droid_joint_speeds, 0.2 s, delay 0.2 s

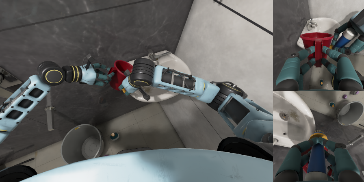R joints 47 27 -65 121 38 -93 -51, 426 -6 1032, 37 21 -90, -59 81 -5, 0, tips 19 -5 128, 19 5 129, -19 12 129, -19 -15 130. L joints 25 51 -35 120 75 -53 66, 476 80 1077, 36 -73 -59, -91 -42 -4, 10, tips 18 13 131, 19 -13 131, -19 -13 131, -19 14 131. Torso joints 821. Base. Camera 121 -7 1505, 51 -6 -86, -12 -99 0

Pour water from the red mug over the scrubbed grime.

[0.00, -0.01, 0.00, 0.00, 0.00, 0.00, 0.00, 1.00, 0.000, 0.000, 0.000, 0.000, 0.000, 0.000, 0.000, 0.000, 0.000, 0.000, 0.000, 0.000, 0.32, -0.18, -0.16, -0.07, -0.13, -0.40, 0.21, 1.00, 0.000, 0.000, 0.000, 0.000, -0.005, 0.006, 0.000, -0.006, 0.007, 0.000, -0.006, -0.003, 0.000, 0.000, 0.000, 0.00]
